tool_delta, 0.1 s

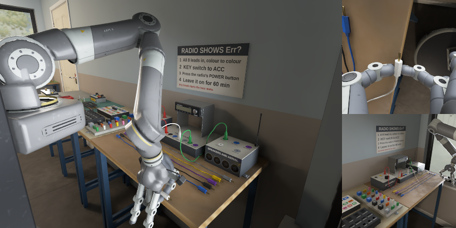R -20 447 509, 16 96 24, -61 28 -74, 9, tips 0 -20 157, 30 109 169, 0 12 160, -30 111 168. Base. Camera 1323, 0 29 96, 100 -1 0

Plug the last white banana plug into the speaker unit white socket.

R485505494484485470492t500505498i500494504m500491496r500501499 B500500500
